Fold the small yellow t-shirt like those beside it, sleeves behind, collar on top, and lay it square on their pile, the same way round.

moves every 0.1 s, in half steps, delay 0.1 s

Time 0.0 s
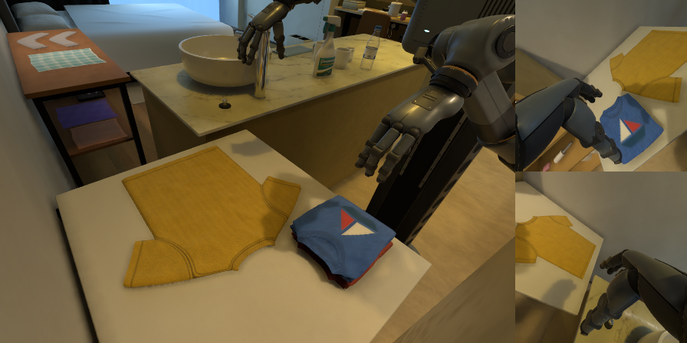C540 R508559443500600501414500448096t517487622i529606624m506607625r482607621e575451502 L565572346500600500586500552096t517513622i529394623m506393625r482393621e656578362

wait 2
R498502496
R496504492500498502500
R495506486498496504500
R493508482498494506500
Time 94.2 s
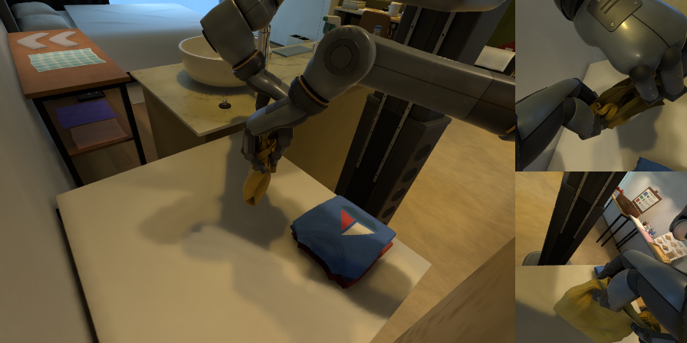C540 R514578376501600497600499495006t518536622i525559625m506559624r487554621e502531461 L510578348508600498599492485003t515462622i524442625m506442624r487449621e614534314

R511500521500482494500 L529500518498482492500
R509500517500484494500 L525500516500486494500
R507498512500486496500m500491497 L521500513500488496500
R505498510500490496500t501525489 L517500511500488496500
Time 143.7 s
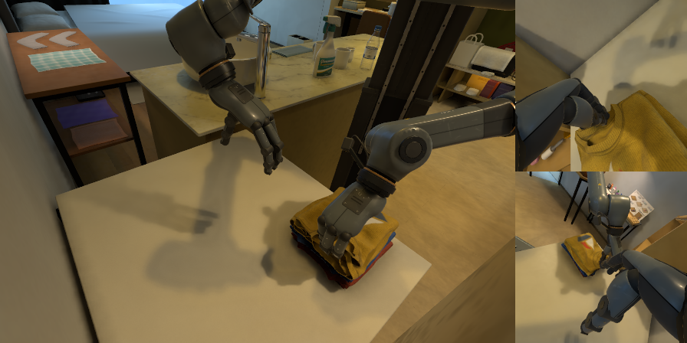C540 R500578354500600500587500451096t516488622i529606623m506607625r482607621e494518448 L540610324500600500576500565000t515456624i524450625m506450625r487452621e644542363

L494504508500504500500
L494502506500504500500
L492500506500506500500
L492500508500506500500
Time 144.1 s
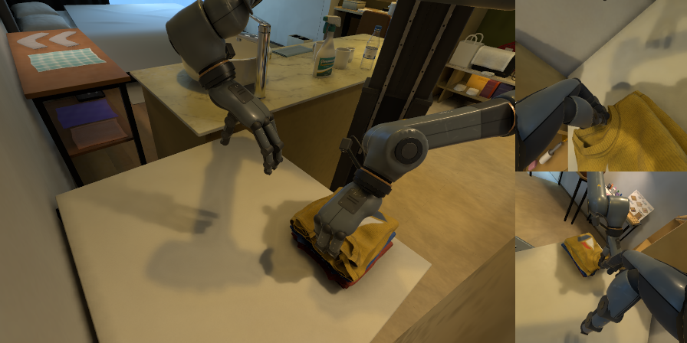C540 R500578354500600500587500451096t516488622i529606623m506607625r482607621e494518448 L538610326500600500578500563000t515456624i524450625m506450625r487452621e643542363

L492502508500504500500
L492502506500504500500
L492500506500506500500
L494500506
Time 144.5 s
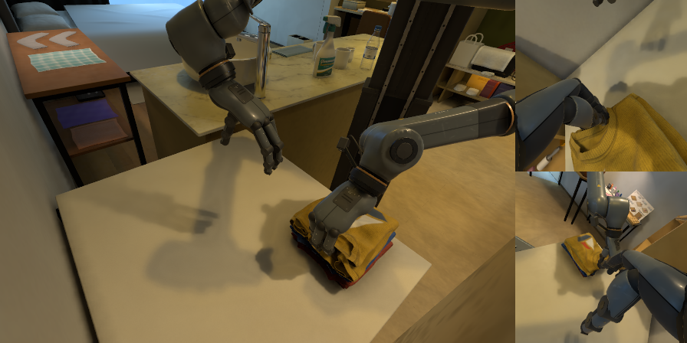C540 R500578354500600500587500451096t516488622i529606623m506607625r482607621e494518448 L537611327500600500580500560000t515456624i524450625m506450625r487452621e641541363

L496500506500504500500
L496498504
hold
hold
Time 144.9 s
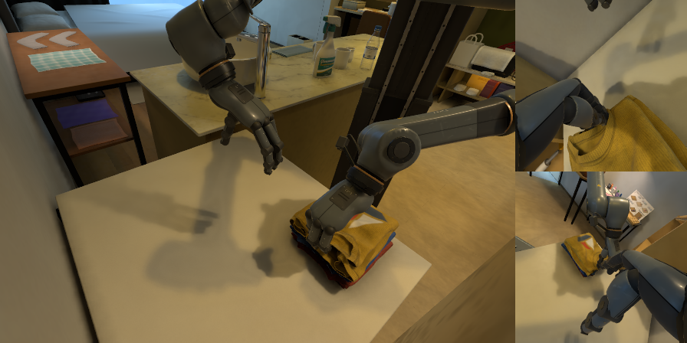C540 R500578354500600500587500451096t516488622i529606623m506607625r482607621e494518448 L535610328500600500582500558000t515456624i524450625m506450625r487452621e641541362

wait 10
L498500502
hold
L496500506500502500500
L496500508
L494500508500502500500
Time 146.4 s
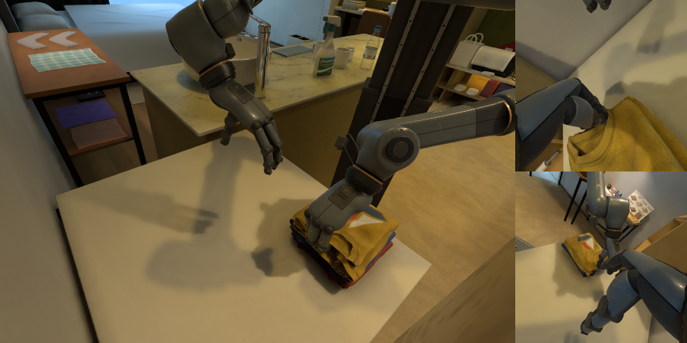C540 R500578354500600500587500451096t516488622i529606623m506607625r482607621e494518448 L535611328500600500582500558000t515456624i524450625m506450625r487452621e640541363

L494500508
L494500508500502500500
L496500508
L494500508500502500500
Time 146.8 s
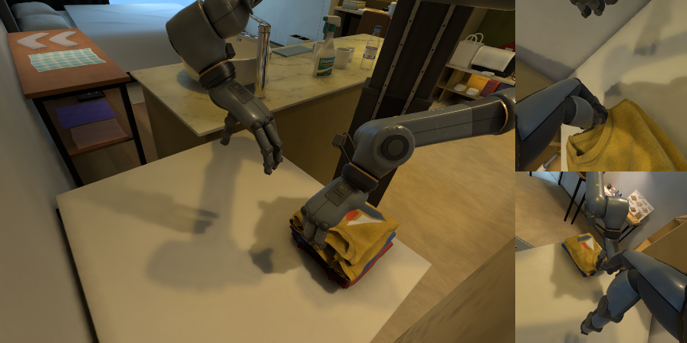C540 R500578354500600500587500451096t516488622i529606623m506607625r482607621e494518448 L534611330500600500582500557000t515456624i524450625m506450625r487452621e639541363

L494500508
L496500506500502500500
L498502504
hold
